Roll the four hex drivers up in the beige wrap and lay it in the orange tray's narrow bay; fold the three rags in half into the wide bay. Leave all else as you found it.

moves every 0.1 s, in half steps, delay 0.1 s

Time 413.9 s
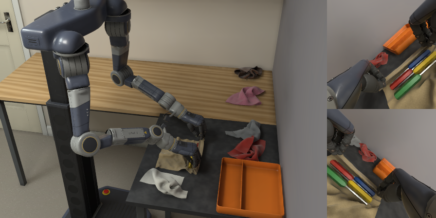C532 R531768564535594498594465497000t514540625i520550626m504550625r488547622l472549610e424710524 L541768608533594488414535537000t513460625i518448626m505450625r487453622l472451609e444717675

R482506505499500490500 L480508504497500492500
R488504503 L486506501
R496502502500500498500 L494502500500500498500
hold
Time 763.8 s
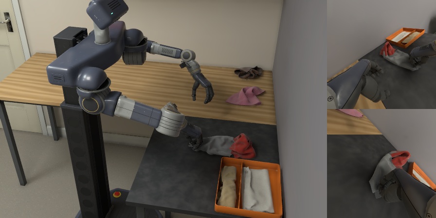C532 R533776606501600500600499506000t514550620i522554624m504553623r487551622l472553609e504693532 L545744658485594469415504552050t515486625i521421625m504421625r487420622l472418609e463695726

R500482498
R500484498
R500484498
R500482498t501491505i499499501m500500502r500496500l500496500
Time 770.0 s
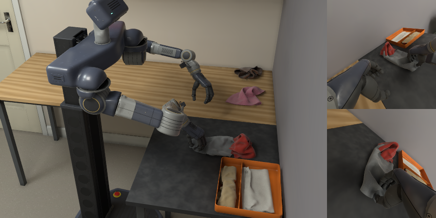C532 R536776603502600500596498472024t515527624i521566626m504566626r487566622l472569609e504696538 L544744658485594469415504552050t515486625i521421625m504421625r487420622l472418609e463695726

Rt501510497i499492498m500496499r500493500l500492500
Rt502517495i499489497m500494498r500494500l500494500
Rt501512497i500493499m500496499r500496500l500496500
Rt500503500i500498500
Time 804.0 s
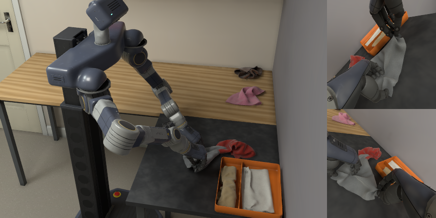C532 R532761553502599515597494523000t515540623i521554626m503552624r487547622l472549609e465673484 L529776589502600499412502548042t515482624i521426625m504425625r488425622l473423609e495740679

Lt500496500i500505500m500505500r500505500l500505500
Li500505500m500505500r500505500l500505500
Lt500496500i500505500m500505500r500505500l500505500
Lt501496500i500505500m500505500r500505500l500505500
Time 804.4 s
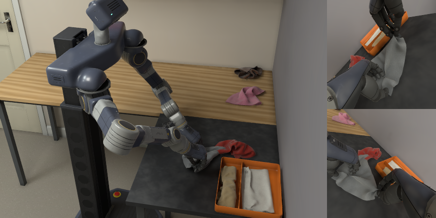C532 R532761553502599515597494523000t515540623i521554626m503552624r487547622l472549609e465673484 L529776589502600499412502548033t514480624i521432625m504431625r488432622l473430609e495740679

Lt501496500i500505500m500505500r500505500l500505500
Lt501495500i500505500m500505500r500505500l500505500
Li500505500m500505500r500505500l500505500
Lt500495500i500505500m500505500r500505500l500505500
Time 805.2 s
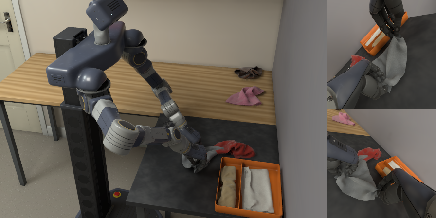C532 R532761553502599515597494523000t515540623i521554626m503552624r487547622l472549609e465673484 L529776589502600499412502548013t515472624i521444626m504444625r488445622l472442609e495740679

Li500507499m500505500r500506500l500506500
Lt501494500i500506499m500505500r500506500l500506500
Lt501494500m500505500
Lt501494500i500503499m500504500
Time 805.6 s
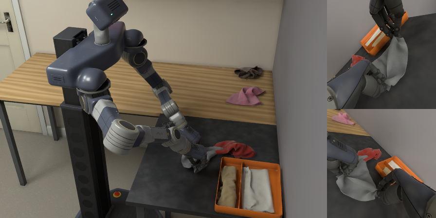C532 R532761553502599515597494523000t515540623i521554626m503552624r487547622l472549609e465673484 L529776589502600499412502548001t514466624i521451625m504450626r488452622l472450610e495740679

Lt501497500i500501500m500501500
Lt501493498i499504498m500503498
Lt501488497i499507498m500504498
Lt501487496i499507497
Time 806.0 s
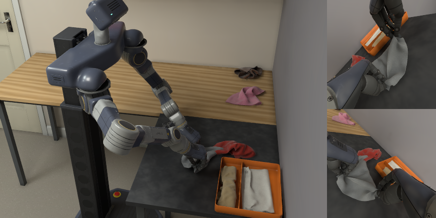C532 R532761553502599515597494523000t515540623i521554626m503552624r487547622l472549609e465673484 L529776589502600499412502548000t515465625i521452625m504452626r488453622l472451609e495740679

hold
Lm501504498
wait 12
L500506502
hold
hold
R498494498 L500486502500502500500
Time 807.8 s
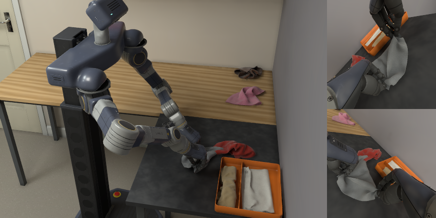C532 R532761553502599515597494523000t515540623i521554626m503552624r487547622l472549609e465673484 L529776589502600499412502548000t515464625i521450625m504452626r488453622l472451609e494740679

R498488496 L498466504498504500500e514490505
R496484498 L498454506
R496484500 L499452508498502498500
R498482502 L499454508498504500500
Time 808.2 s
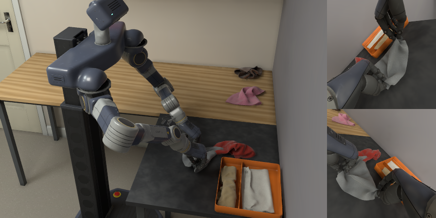C532 R532758552502599515597494523000t515540623i521554626m503552624r487547622l472549609e464670484 L529769590502600498413503550000t515464625i521450625m504452626r488453622l472451609e497739680

R498480502e507470509 L499456508
R500480502e509468511 L501458510498500500500
R500480504e504474506 L503460512
R499476508 L503462514498500500500
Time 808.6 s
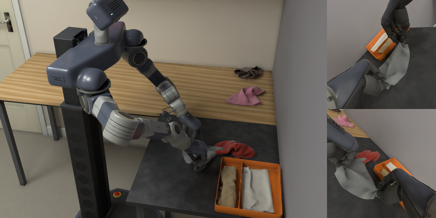C532 R532754552502599515597494523000t515540623i521554626m503552624r487547622l472549609e464665485 L530759592502600496414504551000t515464625i521450625m504452626r488453622l472451609e499737680

R501474508498500498500 L505462514498500498500
R503472510498502498500 L507464515496500498500
R503470512498502498500e500492502 L509466517
R503470516498502498500e500502498 L511464519498500498500e513484513
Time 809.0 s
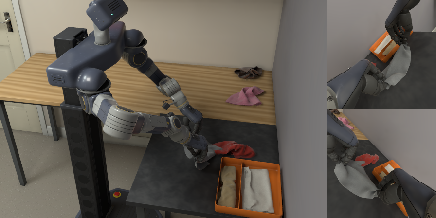C532 R533748554503599514597494522000t515540623i521554626m503552624r487547622l472549609e465660486 L531751594503600494414506551000t515464625i521450625m504452626r488453622l472451609e501736681

R505470514498502498500e502500500 L509464519498500498500
R505468514498502498500e502502500 L510466521498500500500
R503468516498502498500e502508500 L510466521498500500500
R503468516498502498500e504502502 L509464519496500498500
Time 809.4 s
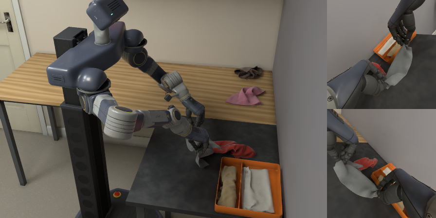C532 R534742557505599513598492521000t515540623i521554626m503552624r487547622l472549609e465660486 L534743599504600493414507551000t515464625i521450625m504452626r488453622l472451609e503733684

R503468516498502498500e504504500 L507464517
R503468514500502498500e502512498 L509464517498500498500
R501468514500502498500 L509464517
R501468514498502496500 L509466519498500500500
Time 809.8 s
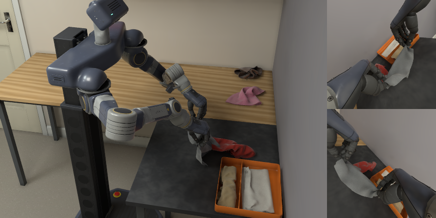C532 R535735560507599512598491519000t515540623i521554626m503552624r487547622l472549609e465662486 L536735602505599491414509551000t515464625i521450625m504452626r488453622l472451609e505730686

R501468516e506502502 L507464517496500500500
R503466516500502498500e506512500 L509464517
R503466514500502498500e508504503 L509464517498498498500
R501466514500502498500e510494507 L509464517498498498500
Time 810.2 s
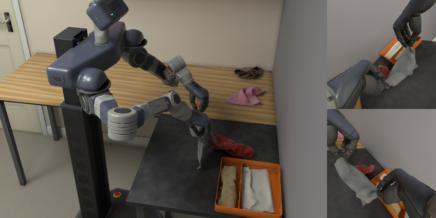C532 R536727564509599512598489518000t515540623i521554626m503552624r487547622l472549609e466662486 L538728606506599489414511550000t515464625i521450625m504452626r488453622l472451609e508727688

R501464514500504498500e510500505 L509464517498498498500
R501464516500504496500e512512505 L509464519498498500500
R503464516e512502507 L509464519496498500500
R503464514498502498500e513490509 L509464517
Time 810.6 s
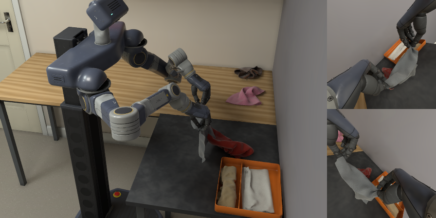C532 R536720567511599511598487516000t515540623i521554626m503552624r487547622l472549609e468662487 L541720610507599487413513549000t515464625i521450625m504452626r488453622l472451609e511723689

R503466514498502498500e511484509 L509466517498498498500
R501480510 L503478510
R498492504 L500492502
hold
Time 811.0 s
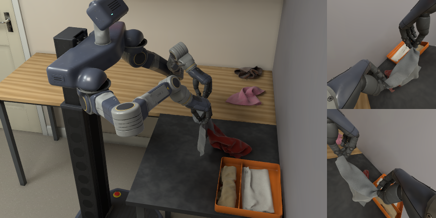C532 R537714569512599510598486515000t515540623i521554626m503552624r487547622l472549609e470660489 L542714612508599486413514547000t515464625i521450625m504452626r488453622l472451609e512719691

hold
hold
hold
hold
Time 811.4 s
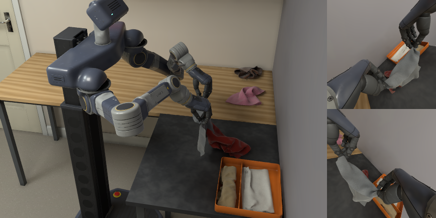C532 R537714569512599510598486515000t515540623i521554626m503552624r487547622l472549609e470660489 L543714612508599486413514547000t515464625i521450625m504452626r488453622l472451609e513719691

hold
hold
hold
hold
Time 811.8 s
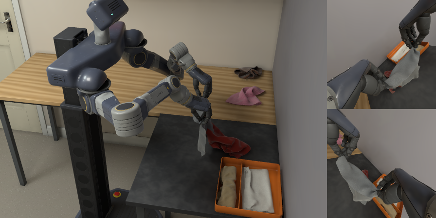C532 R537714569512599510598486515000t515540623i521554626m503552624r487547622l472549609e470660489 L543714612508599486413514547000t515464625i521450625m504452626r488453622l472451609e513719691

R498498498
hold
hold
hold
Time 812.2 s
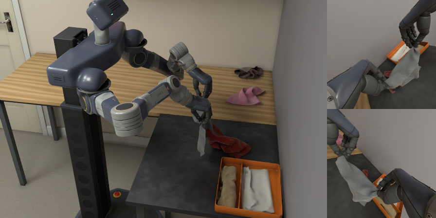C532 R537714569512599511598486515000t515540623i521554626m503552624r487547622l472549609e470660489 L543714612508599486413514547000t515464625i521450625m504452626r488453622l472451609e513719691

hold
hold
hold
hold
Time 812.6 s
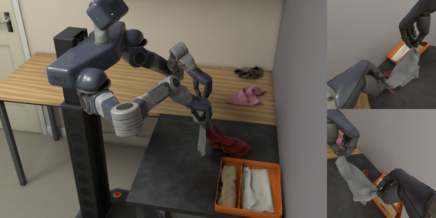C532 R537714569512599510598486515000t515540623i521554626m503552624r487547622l472549609e470660489 L543714612508599486413514547000t515464625i521450625m504452626r488453622l472451609e513719691

R513500511 L513500511
R526500522 L528500522
R532500527500500498500 L534500527
R532498525 L532500527498500498500
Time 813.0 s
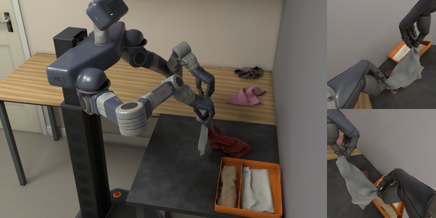C532 R541714572512599511598486515000t515540623i521554626m503552624r487547622l472549609e473660491 L547714615508599486413514547000t515464625i521450625m504452626r488453622l472451609e511720692

R530498522e530500522 L530498522
R531500520e530500524 L531498520
R531500520500502498500e528504522 L531500520
R529500520e527508520 L531500520500500498500
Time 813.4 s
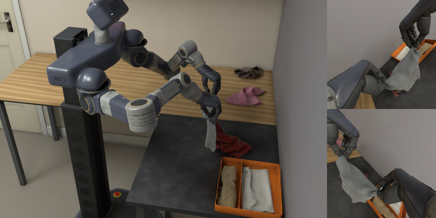C532 R549714577513599511598486515000t515540623i521554626m503552624r487547622l472549609e480661496 L554714620509599485413515548000t515464625i521450625m504452626r488453622l472451609e508721694

R529500520500500496500e525508520 L531500520
R529502518e523506520 L531500520498500498500
R529502518e522504522 L531502518
R529500516502500498500 L529502516
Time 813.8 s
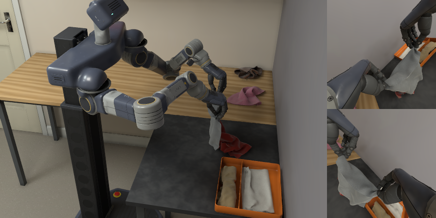C532 R556715581515598511598484515000t515540623i521554626m503552624r487547622l472549609e486662501 L562715625510598484413516547000t515464625i521450625m504452626r488453622l472451609e506721696

R529500516 L529500516500498498500
R529502514500500498500 L531500516500498496500
R529504514500500496500 L533504517498500496500e496498506
R531508514 L533508517
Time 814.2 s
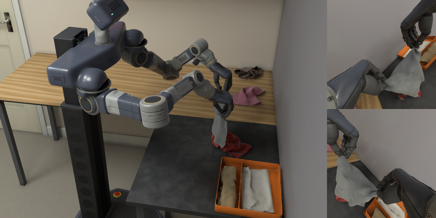C532 R563716585515598511597483515000t515540623i521554626m503552624r487547622l472549609e490664506 L569716628511598484413518547000t515464625i521450625m504452626r488453622l472451609e506721696

R533512517500502496500 L535512517498498498500
R533516515 L537516515498498496500
R531518512500502496500 L533518515498498496500
R527518510 L529520512500496498500
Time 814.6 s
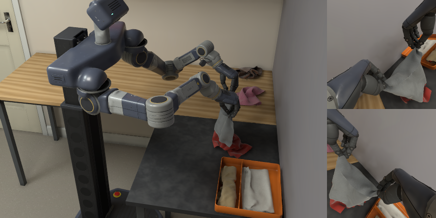C532 R570718588517598511597481514000t515540623i521554626m503552624r487547622l472549609e495667511 L577718632513598483413519546000t515464625i521450625m504452626r488453622l472451609e505722697

R519520509e511512515 L521520510500496498500
R510522505500500498500e509510513 L512520505
R498520502e504510504 L498520502500496498500
R488520499 L486520501
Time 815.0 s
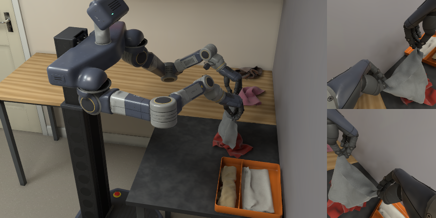C532 R575724591519598511597480513000t515540623i521554626m503552624r487547622l472549609e497670514 L582724634514597483413521544000t515464625i521450625m504452626r488453622l472451609e504724696

R476522500500502500500 L476520500502496500500
R466522501 L468522502
R462522501498500502500 L462522503502498502500
R458524503498500504500 L458522503504498502500
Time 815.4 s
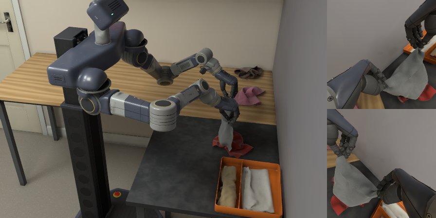C532 R570729591519598511597480513000t515540623i521554626m503552624r487547622l472549609e497672513 L577729635515598484411520542000t515464625i521450625m504452626r488453622l472451609e498729695

R458524505498500504500e498504496 L458524503504498502500e468518500
R460524503e498500498 L460524505502498502500
R464522503498500504500e498508496 L462524505502500504500
R464522503e498514496 L464524503502500504500
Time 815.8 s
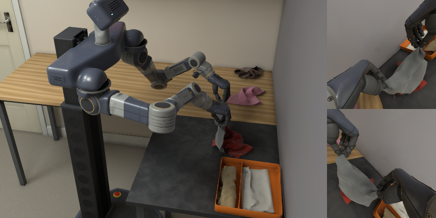C532 R561734592517598509598482513000t515540623i521554626m503552624r487547622l472549609e496673512 L568735636513598486410518541000t515464625i521450625m504452626r488453622l472451609e490734695

R464524503500502504500e500514498 L466522503502500504500
R464526501e500514500 L466522503502500504500
R464522503500502504500e500512498 L463524505502500504500
R463524505500502506500e502512500 L462526505502500504500
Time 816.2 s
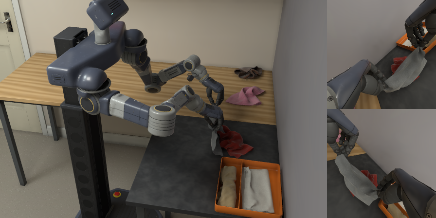C532 R554740593514599508598485512000t515540623i521554626m503552624r487547622l472549609e496676511 L561740637510599487410515541000t515464625i521450625m504452626r488453622l472451609e482738693

R465522505500502504500e502512502 L465522505504500504500e481508491
R464524503500502504500e500516502 L465524505e461518481
R464524503500502504500e500516502 L465524505502500502500
R466524503500502504500e502512504 L466524503502500504500
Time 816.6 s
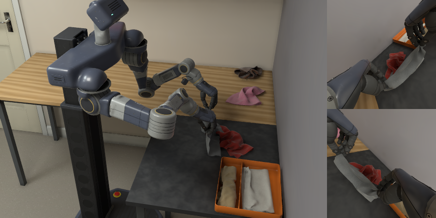C532 R546745594511599508599488510000t515540623i521554626m503552624r487547622l472549609e496679512 L553746639508599489410512541000t515464625i521450625m504452626r488453622l472451609e474743689

R467524506 L466524503
R470524504500502502500 L468524504502500502500
R468524504498502504500 L468524504502500502500
R470522504 L472522502504500502500e464508477
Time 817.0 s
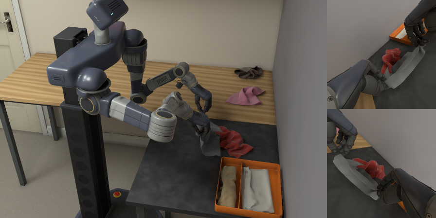C532 R540750595509599508599490509000t515540623i521554626m503552624r487547622l472549609e496683512 L547750639506599490409510541000t515464625i521450625m504452626r488453622l472451609e463747681

R476518502500502502500 L480514500e483474561
R482514503 L482512503e498434636
R484514503498500502500 L482516505500502502500e502422631
R484514503498500502500 L482516503500500502500e505430593
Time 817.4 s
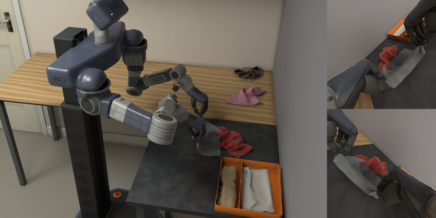C532 R535755595507600507599492508000t515540623i521554626m503552624r487547622l472549609e497686513 L542755640505600492409508541000t515464625i521450625m504452626r488453622l472451609e458742692

R480516502500502502500 L478518500502500502500e504432575
R474522502500502502500 L472522500502500502500e503430568
R470526502500502502500 L470524502e500434556
R470528504498502502500 L470526504500500502500e501442544
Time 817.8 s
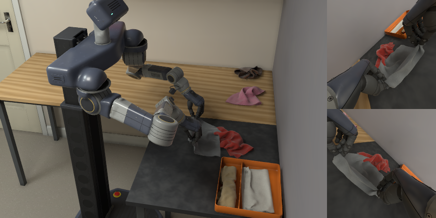C532 R530760596506600506600494507000t515540623i521554626m503552624r487547622l472549609e497689515 L537760640503600493409506542000t515464625i521450625m504452626r488453622l472451609e459726710

R470528504498502502500 L470528504e503446534
R470530502500502502500 L470530504502500502500e504454528
R472530502500504502500 L470530504502500502500e504460522
R472532502500504502500 L470530502e505466516
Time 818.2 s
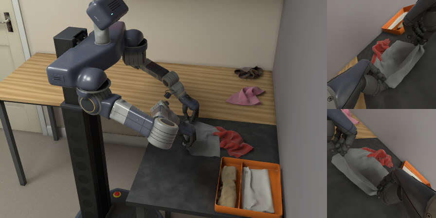C532 R524766597504600505600496505000t515540623i521554626m503552624r487547622l472549609e497694516 L531766641502600493409504541000t515464625i521450625m504452626r488453622l472451609e458714718

R470534504500502502500 L472532502500500502500e505472512
R472530504500502502500 L474532502e505480508
R482518501 L482520503502500502500e506488506
hold
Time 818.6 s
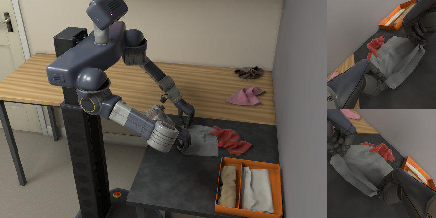C532 R518773598502600505600497503000t515540623i521554626m503552624r487547622l472549609e497699519 L525773642500600494409503542000t515464625i521450625m504452626r488453622l472451609e459708721

hold
L498498498
hold
Rt502516494 Li499508497m500504498
R498500500t501509497i499495498m501502500r500506500l499505501 L498500500t501494498i500501499m500498499r499494500l499495501e506496502
Rt500494500i500507500m501511501r499513500l499512501 Lt501504500i500489501m500487501r499487500l498487501e510492505
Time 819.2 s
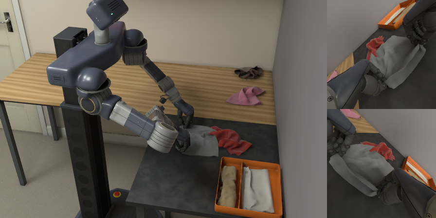C532 R518773597502600505600497503000t515540623i521554626m503552624r487547622l472549609e497700519 L525773642500600494409502542000t515464625i521450625m504452626r488453622l472451609e459708722

R498502500t500484501i500516500m500514500r500521500l500520500 L496502500t500512500i499482501m500483500r499480500l500481500e512490505
Rt500482502i500515500m500515501l500514500 Lt500514500i499482500m500482500r501486500e512490505
R496502500t500488501l500510499 Lt500509500r501491500l501493499e512490505
Rt500496500r501504500l501505499 L498500498r500495500l501495499e514490505
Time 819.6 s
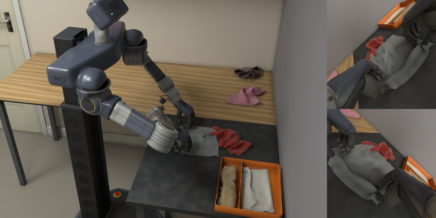C532 R518774598502600505600497503018t515531624i521565626m504563625r487564622l471565610e497700519 L525774642500600494409502542018t515470625i521437626m504438626r487437622l471435610e461705723

R496502498m500501500 L498502500e514488505
Ri500499500 L496502500e512490505
Le508494503
hold
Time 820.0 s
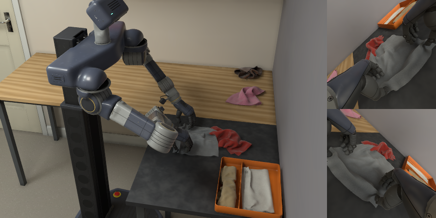C532 R518774598503600505600497503031t515524624i521570626m504570625r488570622l472572609e496701519 L524775642500600494409502541031t515476624i521430625m504430626r487430622l473428609e464703723

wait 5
L498498498
hold
hold
hold
Le492508497
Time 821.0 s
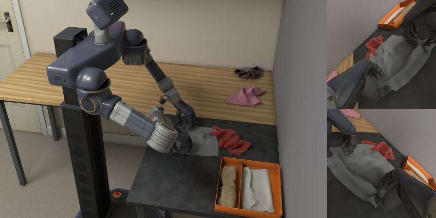C532 R518774598502600505600497503031t515524624i521569626m504570625r488571622l472572609e496701519 L524774642500600494409502542031t515476624i521430625m504430626r487430622l473428609e465703723

Le478520494
Le473524492
R498490500 L496490498e478516494
R498472500 L498470498e494496504
